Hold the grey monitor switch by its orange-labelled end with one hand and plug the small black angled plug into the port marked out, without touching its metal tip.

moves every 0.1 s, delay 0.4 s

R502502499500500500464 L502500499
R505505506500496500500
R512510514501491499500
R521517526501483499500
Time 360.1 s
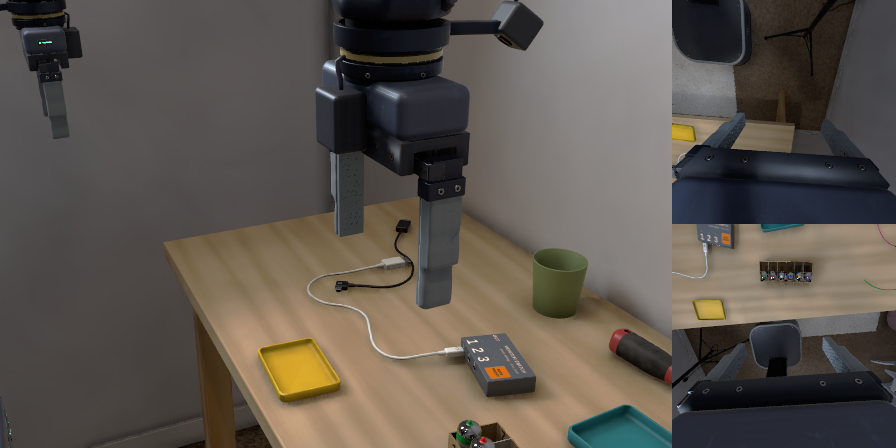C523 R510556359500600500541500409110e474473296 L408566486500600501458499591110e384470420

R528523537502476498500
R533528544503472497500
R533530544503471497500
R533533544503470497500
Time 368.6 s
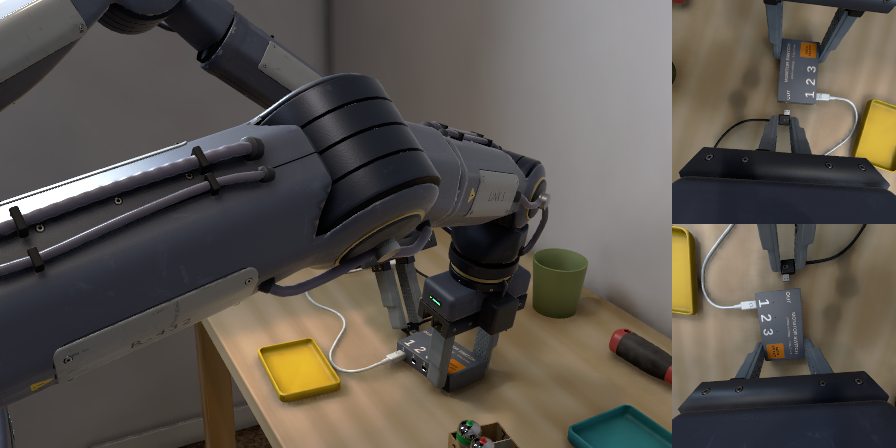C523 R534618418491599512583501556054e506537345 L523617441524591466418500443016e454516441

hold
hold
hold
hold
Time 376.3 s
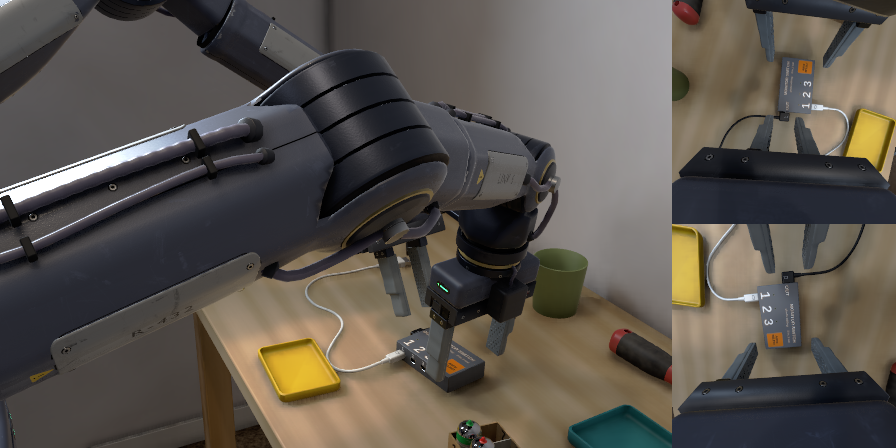C523 R536612415491599512583500556077e507532342 L524609439524591465418500443030e453511438

hold
L502502500
hold
hold
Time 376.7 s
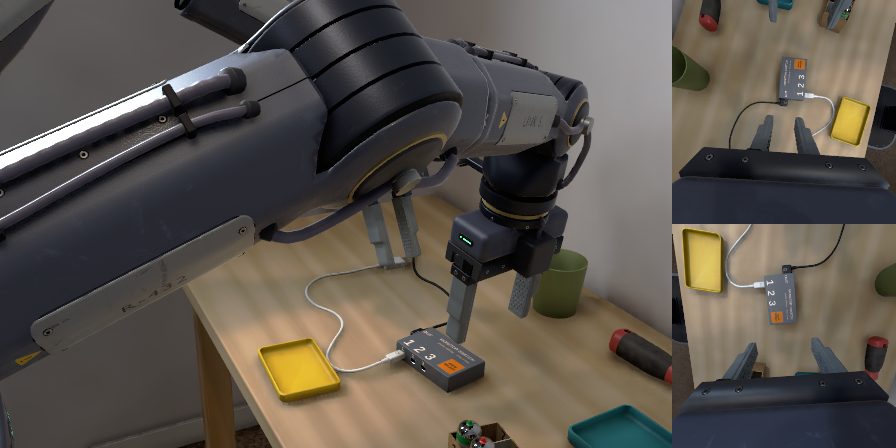C523 R540597410491599512583500556077e507523337 L520596446524591465418500443030e447504439

hold
R503502500 L502501500
R504503500
hold
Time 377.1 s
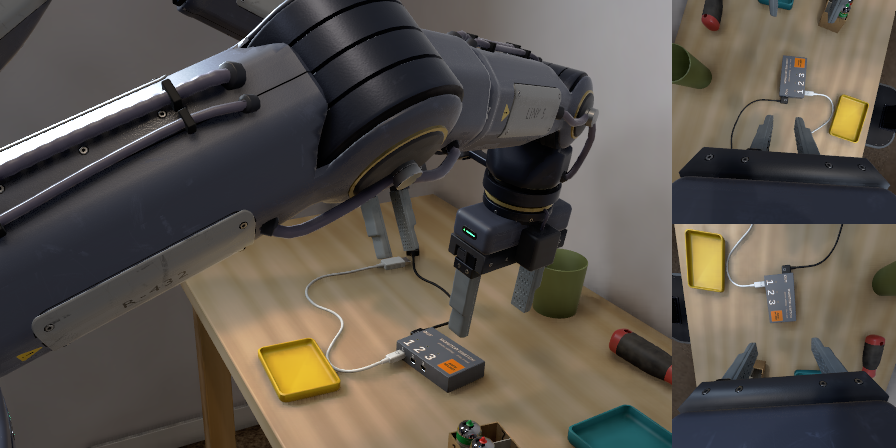C523 R540596410491599512583501556077e507523336 L520595446524591465418500443030e447504439

hold
hold
hold
hold
hold
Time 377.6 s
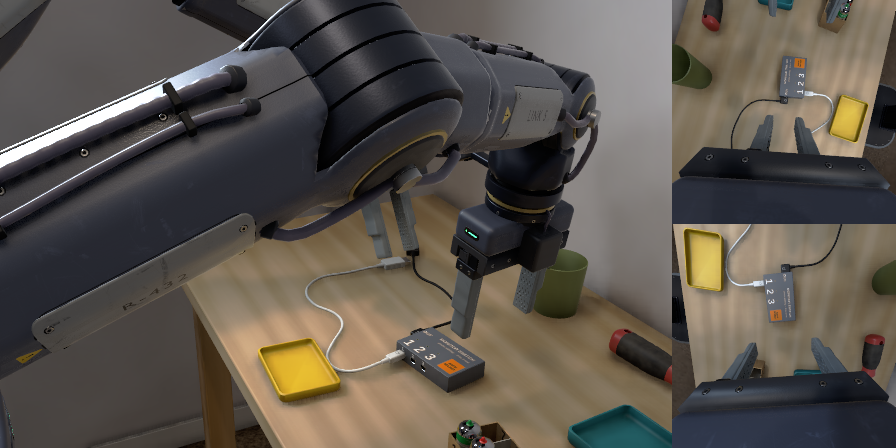C523 R541597409491599512583501556077e507523337 L520595446524591465418500443030e447504439

hold
hold
hold
hold
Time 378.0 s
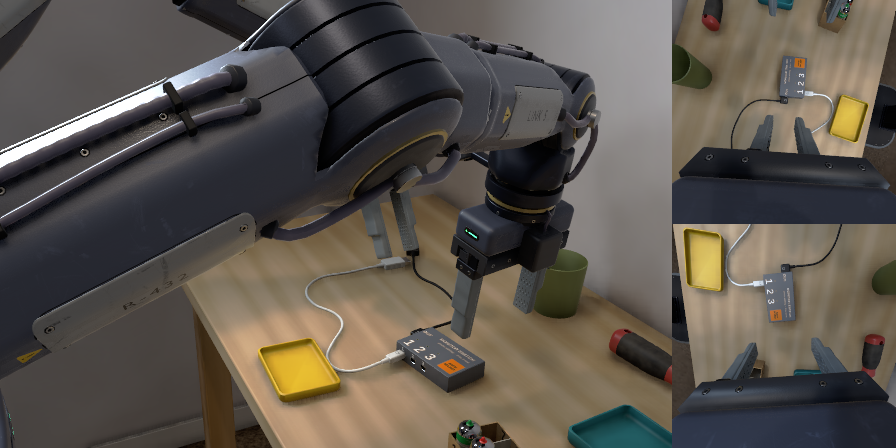C523 R541597409491599512583501556077e507523337 L520595446524591465418500443030e447504439

hold
hold
hold
hold
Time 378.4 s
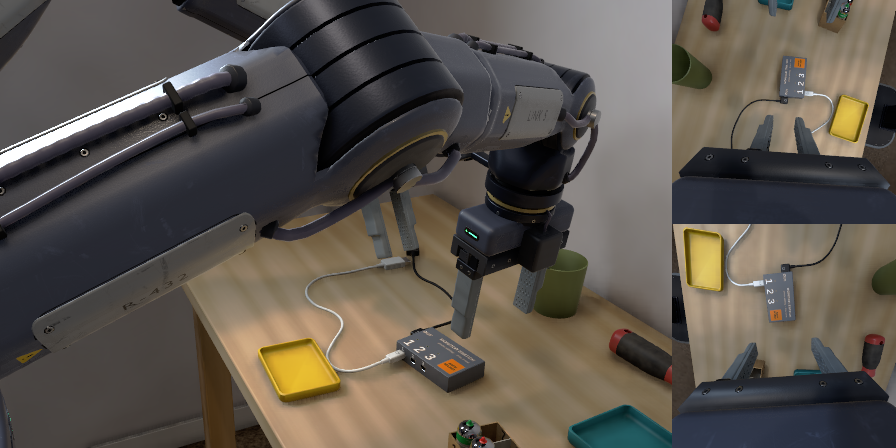C523 R541596409491599512583501556077e507523337 L520595446524591465418500443030e447504439

done
